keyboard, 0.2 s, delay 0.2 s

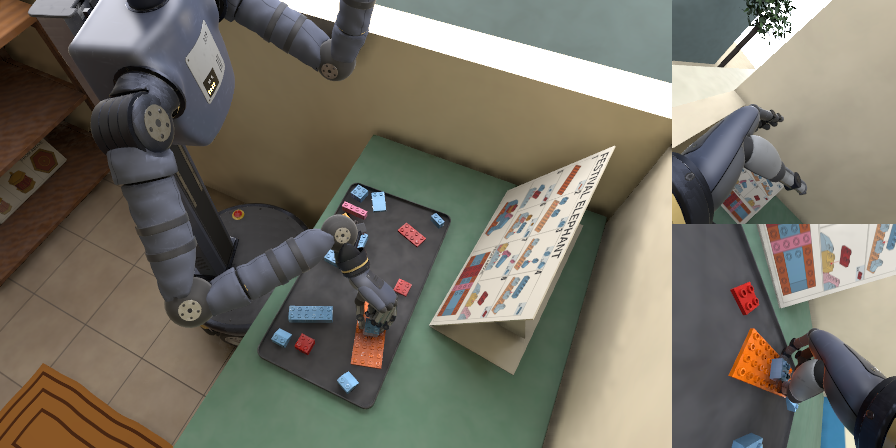R 26 967 342, -20 82 -54, 93 -1 -36, 13, tips 9 28 123, 20 66 125, 6 45 63, -10 43 56, -22 42 51. L 181 424 718, 16 1 -99, -99 -5 -16, 96, tips 15 12 123, 21 -106 124, 4 -106 125, -13 -107 122, -28 -104 102. Camera 1785, -5 85 53, 100 5 0

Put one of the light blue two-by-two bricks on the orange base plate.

R> s1 x13 L> s1
